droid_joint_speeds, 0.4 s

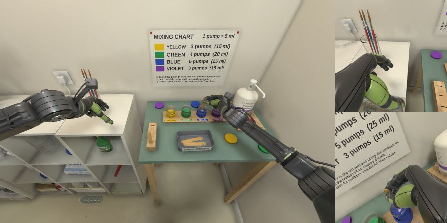R joints 44 41 -51 83 11 -25 120, 686 -204 119, 58 70 -42, 79 -61 7, 0, tips 14 41 124, 23 53 125, 6 53 125, -10 43 55, -22 42 50. L joints 79 69 -78 124 50 -68 101, 501 246 194, 23 -40 -89, -86 -51 0, 80, tips 15 1 124, 24 -94 125, 6 -94 125, -10 -40 66, -21 -39 60. Torso joints 454. Base. Head 0 43. Camera 107 0 578, 73 0 -68, 0 -100 0

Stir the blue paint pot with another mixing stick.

[-0.10, 0.10, 0.05, 0.15, -0.04, -0.02, 0.05, 1.00, 0.000, 0.000, 0.000, 0.000, 0.000, 0.000, 0.000, 0.000, 0.000, 0.000, 0.000, 0.000, 0.000, 0.000, 0.000, 0.00, 0.00, 0.00, -0.01, 0.00, 0.01, 0.00, 0.17, 0.000, 0.000, 0.000, 0.000, 0.000, 0.000, 0.000, 0.000, 0.000, 0.000, 0.000, 0.000, 0.000, 0.000, 0.000, 0.002, 0.000, 0.000, 0.000, 0.00, 0.00]
